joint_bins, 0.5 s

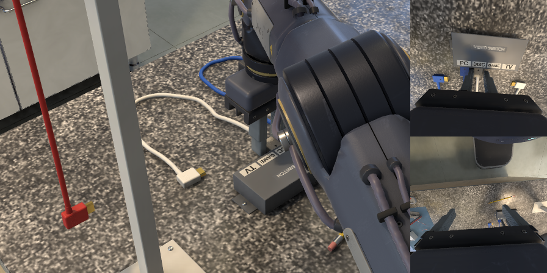R joints -9 6 8 93 -20 88 18, 391 -215 280, 0 0 -100, 0 100 0, 110. L joints -25 75 0 39 -20 74 32, 626 -56 24, 4 0 -100, 0 100 0, 23. Torso joints 507. Camera 115 399 641, 62 -43 -66, -61 -79 -6

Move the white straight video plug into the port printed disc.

128 128 128 128 128 128 128 255 121 107 129 129 131 150 127 116 128
